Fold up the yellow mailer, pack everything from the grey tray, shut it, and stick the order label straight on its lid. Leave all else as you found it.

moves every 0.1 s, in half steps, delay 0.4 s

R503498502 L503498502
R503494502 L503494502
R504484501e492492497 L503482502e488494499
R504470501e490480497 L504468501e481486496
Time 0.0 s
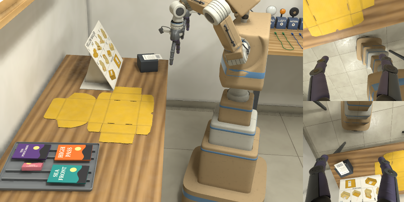C530 R556694786500600500472500404126t500426646i500574647e606627816 L537697703500600500527500596126t500575646i500426647e577626663

R503458502e489470494 L503458500e482474497
R504450501e494466488 L502450501e490464503
R504444501e497462483 L503442502e498456509
R503450502e497464488 L506448502e500454507
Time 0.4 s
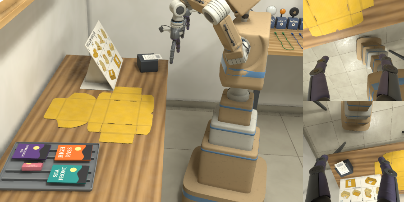C530 R556692786500600500472500404126t500426646i500574647e606626816 L537694703500600500528500596126t500575646i500426647e576626663

R503454502e496464489 L503454502e499456504
R503456502e496464492 L502456501e498458503
R503458502e495464494 L502456501e498458503
R504456501e496464492 L503452502e499458504
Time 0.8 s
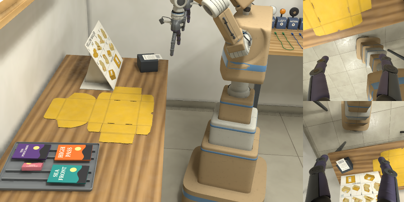C530 R556681786500600500472500404126t500426646i500574647e605618814 L537683703500600500528500596126t500575646i500426647e575618663

R504458501e495464494 L503456502e498460503
R503458502e496462495 L503456502e498458503
R503456502e498462496 L503456502e498458503
R503454502e499460494 L503454502e498458503
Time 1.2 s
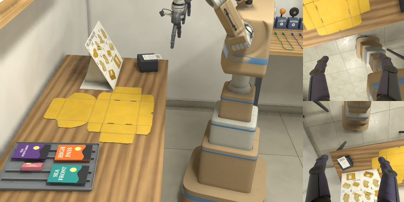C530 R556672786500600500472500404126t500426646i500574647e605610813 L537674703500600500528500596126t500575646i500426647e575608663

R503458502e496460499 L503458502e497460500
R503470502e491464508 L504468501e492464497
R503484502e492480507 L504482501e494480498
hold
